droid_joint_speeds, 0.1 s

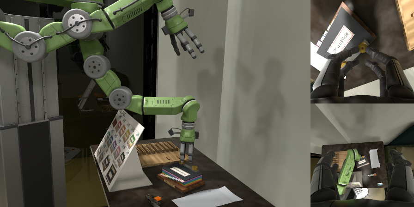R joints -56 58 47 16 151 107 -127, 464 404 579, 23 50 -83, 87 -48 -5, 126, tips 18 -74 147, 18 74 147, -18 74 147, -18 -74 147. L joints 41 12 13 66 144 111 43, 418 491 88, 0 0 -100, -51 86 0, 13, tips 19 14 146, 18 -14 146, -18 -14 146, -18 15 146. Torso joints 825. Base. Camera 1086 -462 578, -66 72 -20, 73 68 2

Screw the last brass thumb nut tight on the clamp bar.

[0.00, 0.00, 0.00, 0.00, 0.00, 0.00, 0.00, 0.00, 0.000, 0.000, 0.000, 0.000, 0.000, 0.000, 0.000, 0.000, 0.000, 0.000, 0.000, 0.000, -0.05, -0.09, 0.16, -0.09, -0.01, 0.07, -2.29, 0.87, 0.000, 0.000, 0.000, 0.000, 0.000, 0.000, 0.000, 0.000, 0.000, 0.000, 0.000, 0.000, 0.000, 0.000, 0.000, 0.00]
